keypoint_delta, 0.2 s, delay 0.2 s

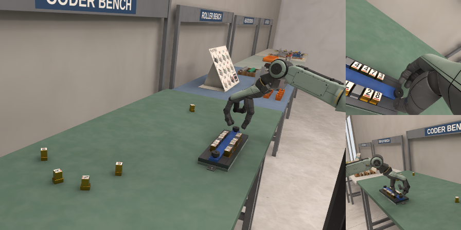R 291 393 1190, 0 100 0, -81 0 58, 36, tips 20 29 149, 31 84 150, 8 84 150, -13 48 80. Base. Camera 1323, 3 31 95, 100 -9 0

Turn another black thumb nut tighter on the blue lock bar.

R500509501495501505502500499t500502500i500499500m500499500r500500500 B500500500
